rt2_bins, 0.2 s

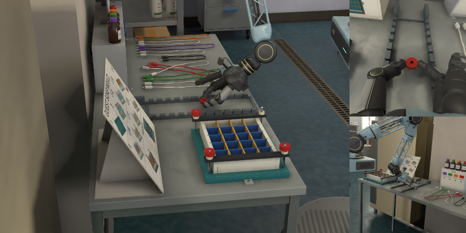R 624 36 914, 74 14 -65, 21 -98 3, 28, tips 0 -16 176, 30 113 167, 0 35 179, -30 126 155. Base. Camera 571 1829 1736, 9 -89 -44, -100 -9 -2

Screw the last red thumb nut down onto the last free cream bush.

0 128 128 126 128 128 128 234 128 128 128 128 128 128 128 128 128 128 128 128 128 128 128
